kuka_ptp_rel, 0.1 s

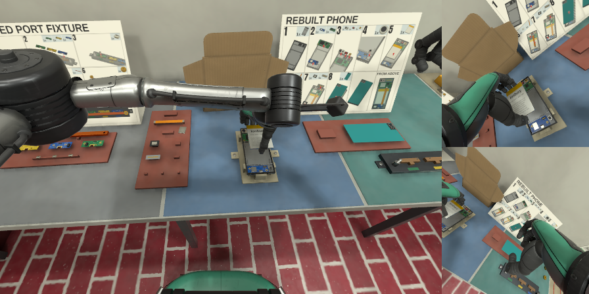R joints 134 95 -103 122 -92 76 -161, 434 -357 291, -1 0 -100, 98 17 -1, 24, tips 17 20 106, 16 73 108, 6 44 74, -10 40 66, -21 39 59. L joints 91 9 -95 98 46 -89 94, 472 -98 107, 0 2 -100, -100 -3 0, 75, tips 15 -2 125, 21 -92 125, 4 -92 125, -13 -91 122, -27 -86 110. Torso joints 232. Base. Head 0 45. Camera 139 1 495, 60 0 -80, 0 -100 0

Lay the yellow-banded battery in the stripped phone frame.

R: PTP_REL {A1 0.02, A2 -0.04, A3 0.02, A4 0.06, A5 -0.02, A6 0.03, A7 0.09}
L: PTP_REL {A1 -0.39, A2 -0.04, A3 -0.30, A4 -0.17, A5 -0.44, A6 0.30, A7 0.16}
L: GRIP(60.4)
